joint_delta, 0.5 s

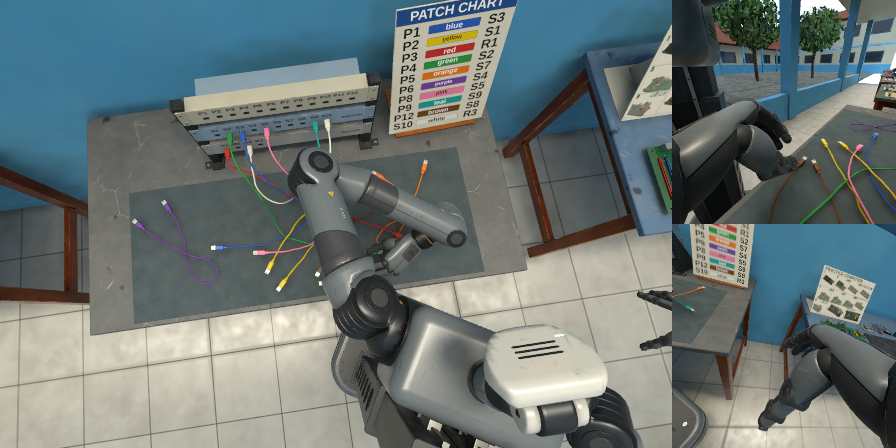R joints -53 51 52 138 97 -69 -4, 310 -419 224, -7 29 -95, 98 18 -2, 96, tips 17 -13 122, 29 106 123, 6 107 125, -18 107 121. L joints 65 59 -88 134 120 -113 -77, 222 239 155, -21 65 -73, 96 -1 -28, 20, tips 17 -28 124, 25 -65 124, 6 -65 124, -13 -40 66. Torso joints 679. Base. Camera 62 264 1196, 20 8 -98, 37 -93 0

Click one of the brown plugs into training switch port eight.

R501501499500499501501500t500500500i500500500m500500500r500500500 L500500501501500500501501t500501499i500500500r500500500 B500500594
